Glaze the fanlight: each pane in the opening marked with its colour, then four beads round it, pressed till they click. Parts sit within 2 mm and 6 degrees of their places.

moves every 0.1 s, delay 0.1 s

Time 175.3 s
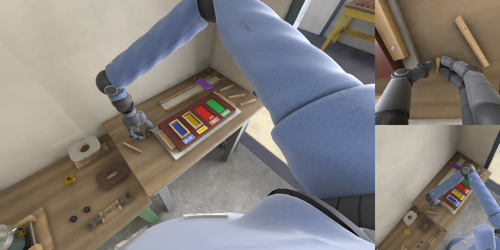C552 R442679371511599504407511464010t500483677i515516678m485516678e522533385 E487553

Rt500502499i500499500m500499500
Rt500505497i500497498m500496498
Rt500509496i500494497m500494497
Rt500510495i500493497m500493497
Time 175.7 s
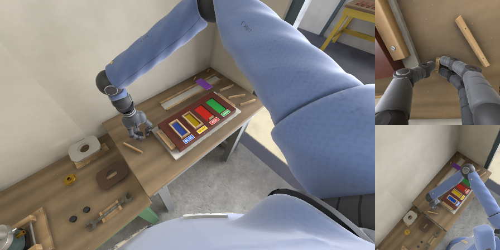C552 R442679371511599504407512464006t500485677i515514678m485514678e522533385 E487553

R499499499t500510496
R499492499
R499483499m500493497
R499471499
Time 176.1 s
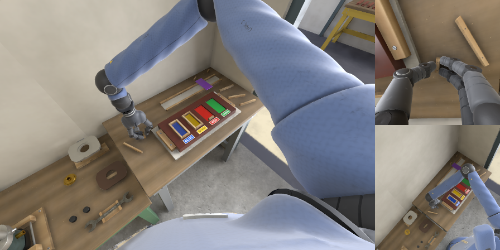C552 R442677371511599505407512464005t500486676i515514678m485513678e522532385 E487553

R501463499500498499500e507475498
R512464506500492499500e517470499
R526472514500484500500e529473501
R540483522500473500500e540474502
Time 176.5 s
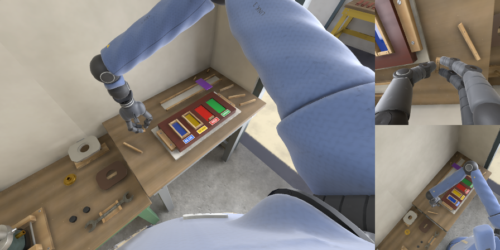C552 R446663374511599506411512456005t500486676i515514678m485513678e526522385 E487553

R549491527500463500500e548477502
R551496528500459499500e550480501
R549497527500460499500e551484500
R546498526500461500500e551487498
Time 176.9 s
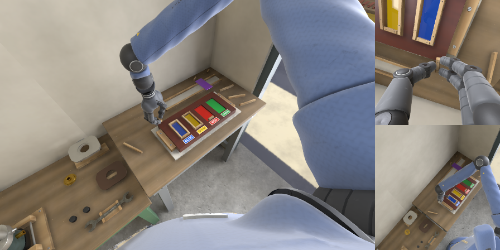C552 R466660386506599511446512416005t500486676i515514678m485513678e546511385 E487553

R545499525500462500500e550489496
R544499524500462499500e549491495
R544498524500463499500e549493494
R545498524500463500500e549491491
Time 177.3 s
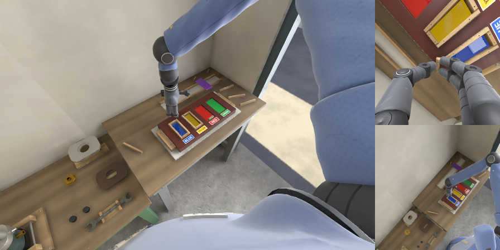C552 R486660397500599512501512401005t500486676i515514678m485513678e567505383 E487553

R545499525500463500500
R547498527501464500500
R547499526501469500500
R539501521500479500500e543515493
